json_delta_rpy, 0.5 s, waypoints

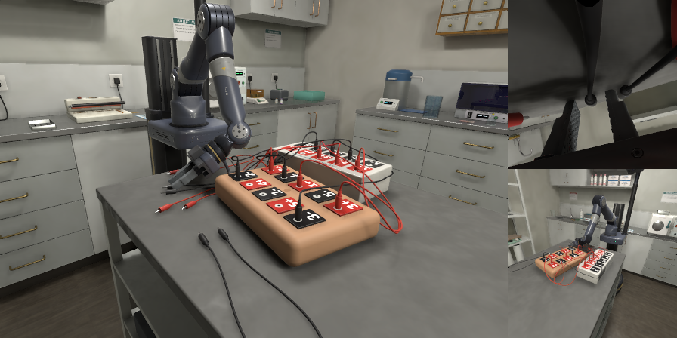R 464 -278 865, -22 -82 -52, 96 -26 1, 31. Base. Camera 1148 -602 1170, -70 63 -34, 66 75 2

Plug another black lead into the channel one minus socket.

{"arm": {"position": {"x": -0.5, "y": 0.8, "z": -1.3}, "rotation": {"roll": 0.1, "pitch": 0.0, "yaw": 0.0}, "grip": 0.00}, "base": {"forward": -0.1, "left": 0.0, "turn_left": 0.0}}
